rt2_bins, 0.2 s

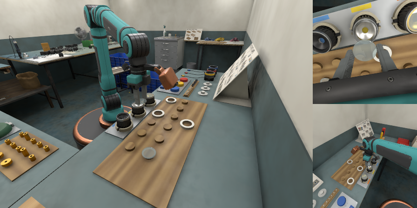R 432 -425 93, 1 0 -100, 32 95 0, 47. Camera 586 -986 391, -13 86 -49, 99 14 -2

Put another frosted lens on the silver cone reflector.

0 121 132 123 128 128 128 170
